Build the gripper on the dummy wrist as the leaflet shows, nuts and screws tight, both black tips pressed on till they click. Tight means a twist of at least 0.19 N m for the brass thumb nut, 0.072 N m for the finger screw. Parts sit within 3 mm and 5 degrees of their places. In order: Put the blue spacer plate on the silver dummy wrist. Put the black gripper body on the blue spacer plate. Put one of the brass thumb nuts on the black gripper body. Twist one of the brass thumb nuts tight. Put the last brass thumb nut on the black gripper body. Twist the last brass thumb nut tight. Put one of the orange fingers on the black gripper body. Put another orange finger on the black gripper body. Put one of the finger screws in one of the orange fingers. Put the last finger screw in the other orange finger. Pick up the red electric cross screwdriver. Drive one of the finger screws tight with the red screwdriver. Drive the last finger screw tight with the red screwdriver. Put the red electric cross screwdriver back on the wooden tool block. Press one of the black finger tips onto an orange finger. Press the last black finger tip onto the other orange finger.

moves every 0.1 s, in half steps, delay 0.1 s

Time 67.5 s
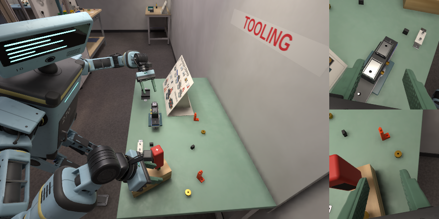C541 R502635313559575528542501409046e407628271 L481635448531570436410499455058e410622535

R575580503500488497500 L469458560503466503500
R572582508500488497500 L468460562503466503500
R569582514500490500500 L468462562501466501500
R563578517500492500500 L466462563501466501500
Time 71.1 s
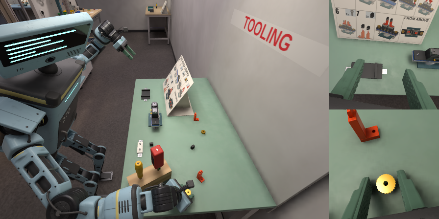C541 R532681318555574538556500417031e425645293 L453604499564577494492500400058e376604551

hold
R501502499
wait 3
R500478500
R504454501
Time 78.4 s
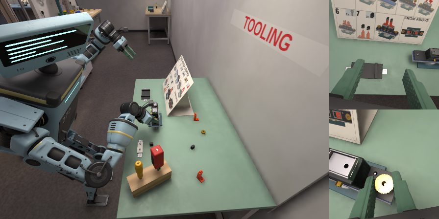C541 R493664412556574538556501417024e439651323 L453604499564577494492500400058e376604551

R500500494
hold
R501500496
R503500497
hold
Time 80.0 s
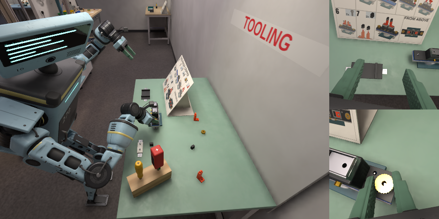C541 R493665412555574539556502417024e438651323 L453604499564577494492500400058e376604551

R499514496
R500500497499500501500
hold
hold
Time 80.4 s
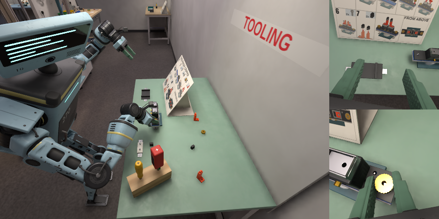C541 R493665412556573539556502417024e438652323 L453604499564577494492500400058e376604551

hold
hold
hold
R499500496499502501510
R499500496499502501508
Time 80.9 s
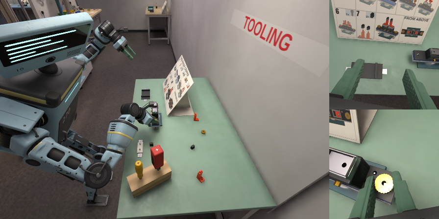C541 R493665412555574538556501417034e438651323 L453604499564577494492500400058e376604551

R499500499499500501500
hold
R500500503497500503500
R501500501493500510500
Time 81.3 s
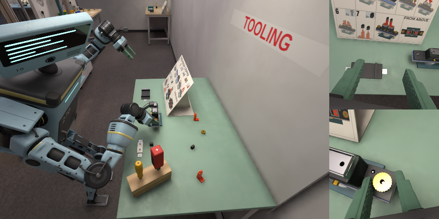C541 R492665412555575538556501417032e438651323 L453604499564577494492500400058e376604551

R501502501487500515500
R501502501484502521500
R503502503483502525500
R501500501481502527500
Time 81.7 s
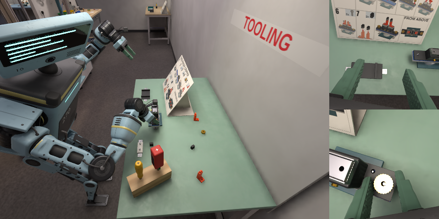C541 R493666412545585529555500416032e442647328 L453604499564577495492500400058e376604551

R500502500480500528500
R500504500481500529500
R500504500483500528500
R497504500483500528500
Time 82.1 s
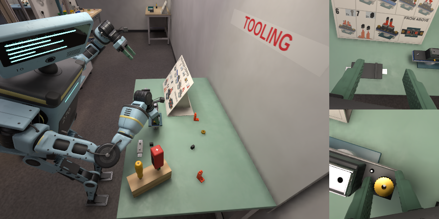C541 R493666412523596514554500416032e447639340 L453604499564577495492500400058e376604551

R494504497483500528500
R492504497483500525500e511464534
R492502497485500520500e511462523
R493502496490500515500e508470517
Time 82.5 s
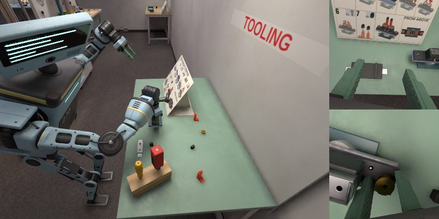C541 R492667411505600502554499416032e449631348 L453604499564577495492500400058e376604551

R494502494493500513500e504482513
hold
R500500500
hold
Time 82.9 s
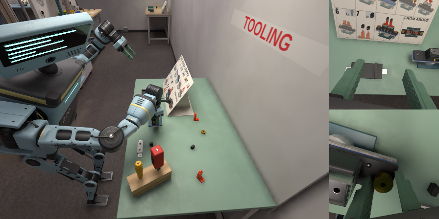C541 R491667411499600499554500416032e450629349 L453604499564577494492500400058e376604551

hold
R500498503501498499500
R500496503501498496485e503490492
R501496501
hold
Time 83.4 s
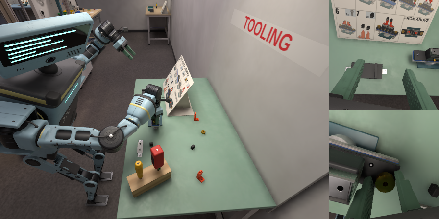C541 R491667411501600499555499416026e450628349 L453604499564577494492500400058e376604551

hold
R499498501500504500500
R499498501500524500492e503486494
R499498501501550501500
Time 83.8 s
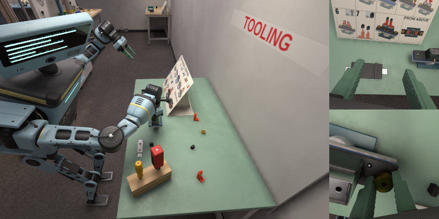C541 R491667411501600499552499414024e450628348 L453604499564577495492500400058e376604551

R499498501501574499500
R500498500501592499500e501496499
R500498500500598500500
R500498500500600500500e501498501
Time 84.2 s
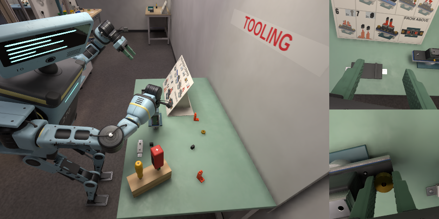C541 R491667411501600500486500401024e450626348 L453603499564577494492500400058e376604551

R500498500500600500500
R500498500500600500500e500498500
R500498500501600499500e501492496
R499498499500600500500
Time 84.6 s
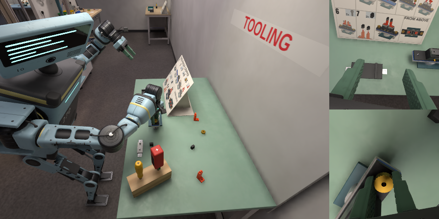C541 R491667411501600500421501438024e451626348 L453604499564577494492500400058e376604551

R499498499500600500500
R499498499500596500500
R497498497501582501500
R497498497500564500500
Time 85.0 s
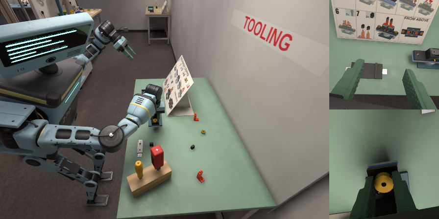C541 R492667411501600499400501497024e450627349 L453604499564577494492500400058e376604551

R497498497500536500500
R497498497500512500500
hold
hold
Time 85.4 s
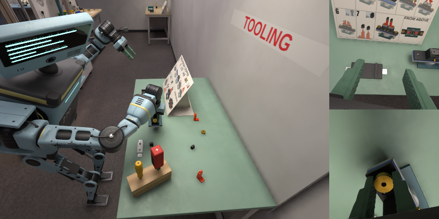C541 R492667411501600500402501520024e450628349 L453604499564577494492500400058e376604551

R497498497499474501510
R499498499499444501508
R500500500500418500500
R500502500500402500500
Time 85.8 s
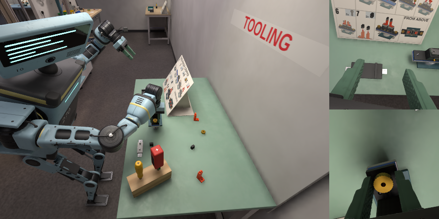C541 R491666411501600500402501483032e450627348 L453604499564577494492500400058e376604551

R501502499500396500500
R500500500500396500500
R500500500500396500500
R500500500500396500500
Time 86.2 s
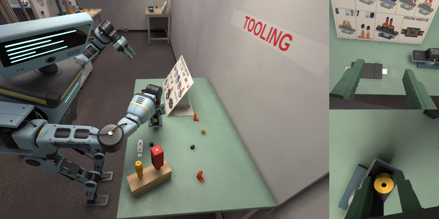C541 R491667411501600500435500424032e451625347 L453604499564577494492500400058e376604551

R501500501500396500500
R501498501500394500500
R500500500500394500500
R499500499500396500500
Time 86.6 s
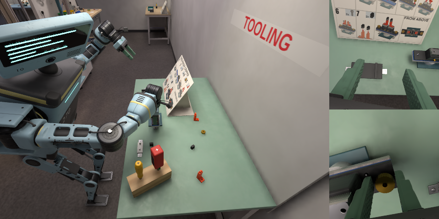C541 R492667411501600500510500400032e451622347 L453604499564577495492500400058e376604551

R500500500500396500500
R500498500500394500500
R500500500500394500500
R500500500500396500500
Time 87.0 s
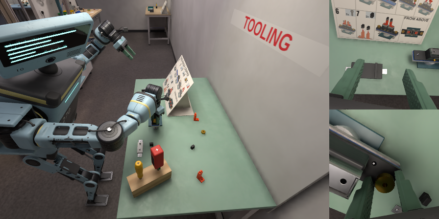C541 R491667411501600500578499438032e452620346 L453604499564577494492500400058e376604551

R500500500500396500500
R500500500500396500500
R500500500500396500500
R500500500500394500500
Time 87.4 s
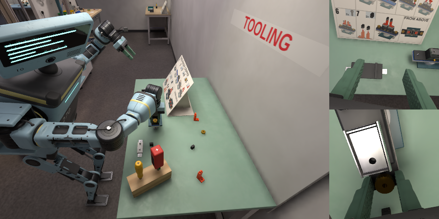C541 R491667411501600500598499522032e452618346 L453604499564577494492500400058e376604551

R500500500500394500500
R500500500500396500500
R500500500499396499500
R500500500499394499500
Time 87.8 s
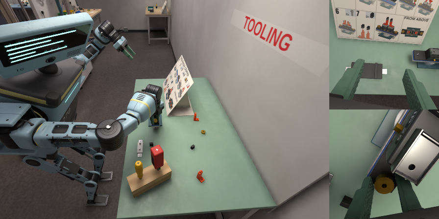C541 R491667411501600500561499580032e452617346 L453604499564577494492500400058e376604551

R500500500499394501500
R500500500499396501500
R500500500500396500500
R500500500500398500500
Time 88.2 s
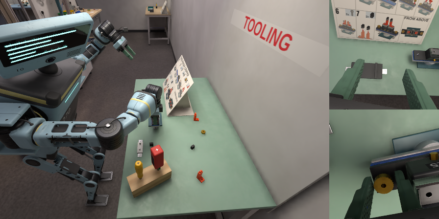C541 R491667411501600500485500599032e452615346 L453604499564577494492500400058e376604551

R500500500499412501500
R500500500499438501485
R500500500500490500500
R501500501501540499500
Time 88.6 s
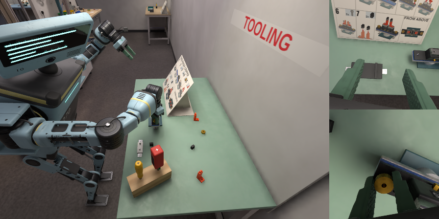C541 R492667411500600500436501577024e452615346 L453604499564577494492500400058e376604551

R500500503501576499500
R500500503500598500493
R499500501500604500504
R500500500501604499500
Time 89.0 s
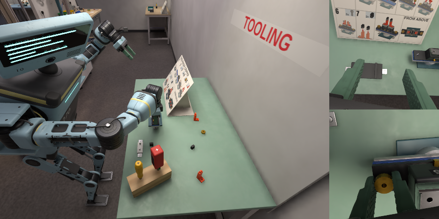C541 R491667411501600499501501600024e452615346 L453604499564577495492500400058e376604551

R500500500501606499500
R500500500501606499500e499512501
R499500501500604500500
R499500501501604499500
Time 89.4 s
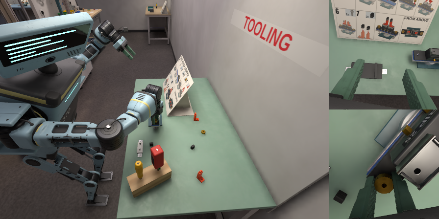C541 R492667411501600499565500576024e452617346 L453603499564577494492500400058e376604551

R499500501501606499500
R500500500501606499500
R500500500501604499500
R500500500503604500500
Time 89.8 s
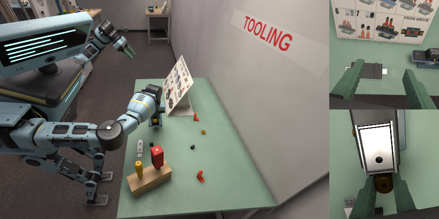C541 R492667411501600499600499506024e452618346 L453604499564577494492500400058e375604551

R499500501501606499500
R499500501500606500500
R499500501500604500500
R499500501500604500500
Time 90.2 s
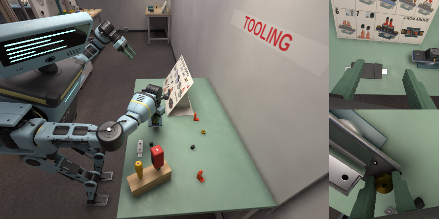C541 R492667411501600500574499433024e451620347 L453604499564577495492500400058e375604551

R499500501500604500500
R499500501501606499500
R499500501501606499500
R499500501500604500500
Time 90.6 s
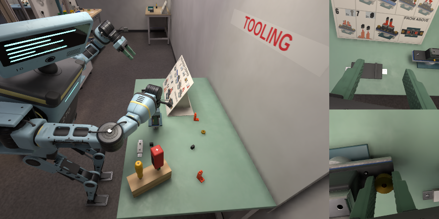C541 R492667411501600500504500400024e451622347 L453604499564577494492500400058e375604551

R499500501501604501500
R499498501503606500500
R499498501500606500500
R499500501500604500500
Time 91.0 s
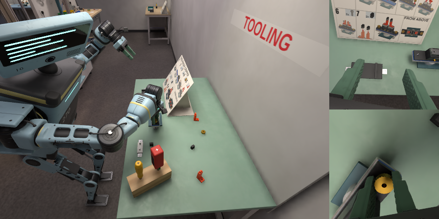C541 R492667411501600500431500428024e451624347 L453604499564577494492500400058e375604551

R499500501501604499500
R499500501501602499500
R499498501501588499500
R499498501500568500500
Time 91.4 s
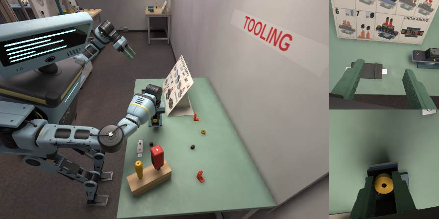C541 R492667411501600499400501496024e450626348 L453604499564577494492500400058e375604551

R499498501500538500500
hold
hold
R500498503500472500510
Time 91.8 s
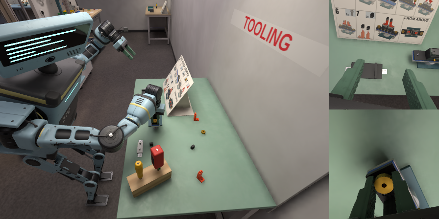C541 R492667411501600499402501520024e450627349 L453604499564577495492500400058e375604551

R501498501500442500508
R500500500500418500500e501498496
R500502497500404500500
R501500499500396500500
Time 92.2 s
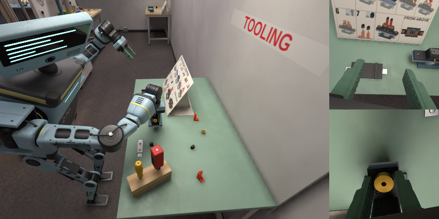C541 R491667411501600500404501473032e450626348 L453604499564577495492500400058e376604551

R501498499500396500500
R500500500500396500500
R499500501499394501500
R500500500500394500500
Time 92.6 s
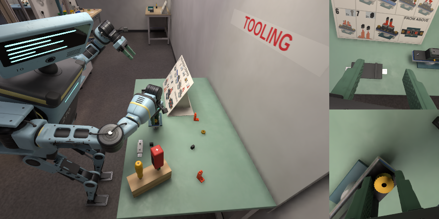C541 R492667411501600500452500412032e451624347 L453604499564577494492500400058e376604551

R500500500500396500500
R500500500500396500500
R500500500500396500500
R501500499500396500500
